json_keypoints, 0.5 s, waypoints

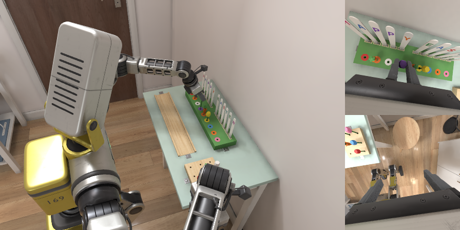R 298 -286 261, 0 0 -100, 0 -100 0, 110. L 595 302 115, 49 -7 -87, -7 -100 4, 20. Base. Camera 114 -502 947, 26 64 -72, 93 -37 1
{"right": {"points": [298.0, -286.3, 381.4, 298.1, -221.3, 261.4, 297.9, -351.3, 261.4]}, "left": {"points": [536.7, 310.5, 219.2, 594.1, 282.4, 115.7, 596.9, 322.0, 114.1]}, "base": [0.0, 0.0, 0.000]}

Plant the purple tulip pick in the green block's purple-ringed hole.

{"left": {"points": [534.5, 311.4, 205.9, 594.5, 291.7, 103.4, 595.9, 312.0, 102.3]}, "base": [-0.1, 0.0, 0.000]}
